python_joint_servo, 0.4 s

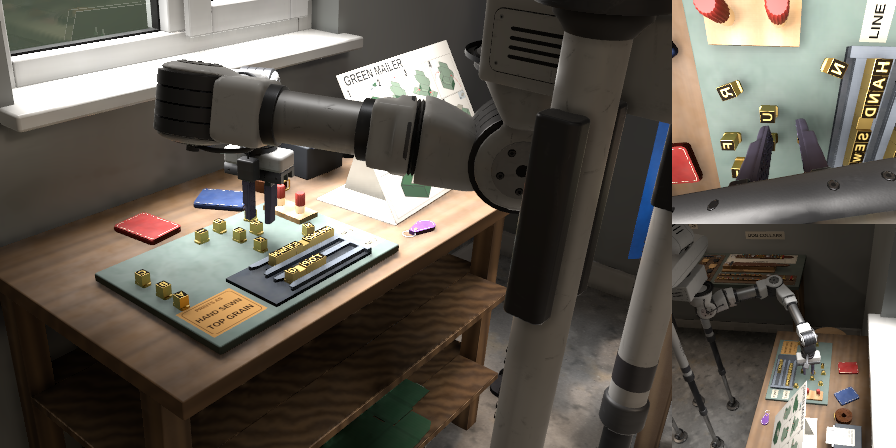R joints -35 94 103 94 86 77 15, 766 -100 65, -1 0 -100, -96 -29 1, 28. Torso joints 609. Base. Camera -117 678 618, 60 -67 -44, -73 -68 3
arm.servo_j([-0.615, 1.647, 1.796, 1.649, 1.504, 1.348, 0.255])
arm.gripper.move(0.028)
torso.move(0.609)
base.move(0.000, 0.000, 0.000)

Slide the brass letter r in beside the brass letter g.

arm.servo_j([-0.438, 1.616, 1.788, 1.348, 1.480, 1.371, 0.269])
